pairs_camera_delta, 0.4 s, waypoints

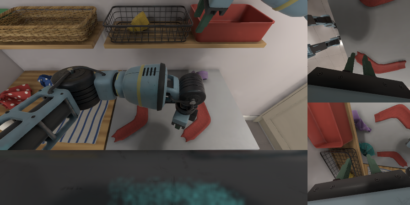R 144 -259 376, -6 16 99, 3 99 -16, 47. L 106 87 500, 1 59 81, 42 -73 53, 23. Base. Head 0 54. Camera 578, 0 -59 -81

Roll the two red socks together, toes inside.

R: position x=+33 y=+51 z=+28 rotation rx=-9.8 ry=+4.6 rz=+7.9 grip=-2 | L: position x=+3 y=+1 z=+0 rotation rx=-0.1 ry=+0.0 rz=+0.0 grip=+5
